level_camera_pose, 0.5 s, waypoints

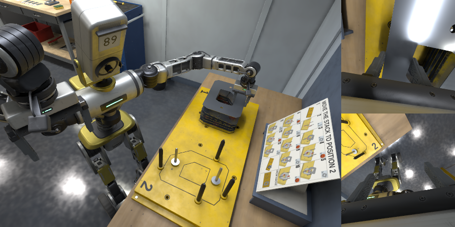R -224 348 260, 0 100 0, -74 0 -68, 110. L 407 677 786, 2 100 1, -90 1 44, 54. Base. Camera 814, 3 70 71, 100 -4 0
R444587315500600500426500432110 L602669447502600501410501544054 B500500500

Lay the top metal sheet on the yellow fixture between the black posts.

L591657432500600500401500514040
